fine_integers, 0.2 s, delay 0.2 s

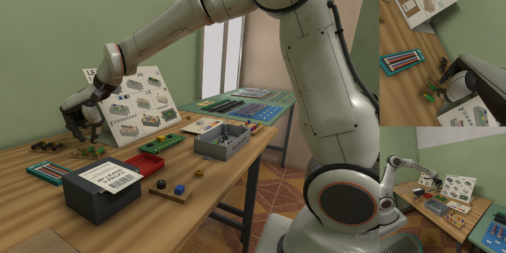R 746 29 57, 15 -19 -97, 92 39 7, 6, tips 21 47 177, 22 86 178, 9 62 105, -14 57 94, -30 56 84. Base. Camera 120 428 317, 49 -82 -31, -85 -52 2
74572,2876,5715,16045,24172,-1142,600,2085,4653,17660,2214,8578,17795,933,6187,10501,-1372,5685,9381,-3024,5551,8437,0,0,0

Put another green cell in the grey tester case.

74221,3376,2289,16053,24174,-1159,603,2084,4656,17661,2173,8582,17762,928,6182,10506,-1377,5676,9374,-2996,5548,8438,20,-5,2
